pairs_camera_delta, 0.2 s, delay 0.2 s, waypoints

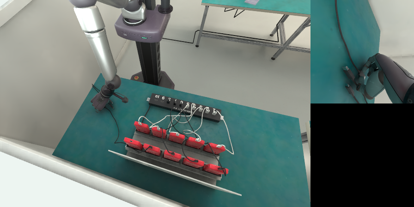R -318 13 860, -28 11 95, -59 77 -26, 4, tips 17 33 106, 18 60 108, 6 43 67, -10 41 60, -21 40 54. Base. Camera 754, -6 -45 -89

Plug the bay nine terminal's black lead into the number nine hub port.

position x=-5 y=+7 z=-2 rotation rx=+0.3 ry=+0.1 rz=-0.1 grip=-3 thumb thumb_x=+0 thumb_y=+3 thumb_z=-1 index index_x=+0 index_y=-5 index_z=-1 middle middle_x=+0 middle_y=+1 middle_z=-3 ring ring_x=+0 ring_y=+0 ring_z=-2 little little_x=+0 little_y=+1 little_z=-1 | base forward=+0 left=+0 turn_left=+0.0
